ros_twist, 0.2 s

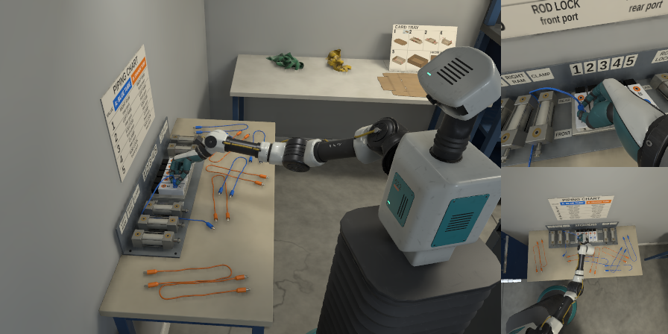R 604 -550 934, 41 52 -75, 77 -63 -2, 0, tips 16 39 124, 16 61 125, 7 45 63, -10 43 56, -22 41 51. Base. Camera 569 582 1864, -17 -77 -61, -98 20 2

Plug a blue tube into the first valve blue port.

twist: {linear: {x: 0.001, y: -0.002, z: 0.015}, angular: {x: 0.00, y: 0.00, z: 0.00}}
gripper: {position: 0.000}
thumb: {thumb_x: 0.000, thumb_y: 0.000, thumb_z: 0.000}
index: {index_x: 0.000, index_y: 0.000, index_z: 0.000}
middle: {middle_x: 0.000, middle_y: 0.000, middle_z: 0.000}
ring: {ring_x: 0.000, ring_y: 0.000, ring_z: 0.000}
little: {little_x: 0.000, little_y: 0.000, little_z: 0.000}
cmd_vel: {linear: {x: 0.000, y: 0.000}, angular: {z: 0.00}}
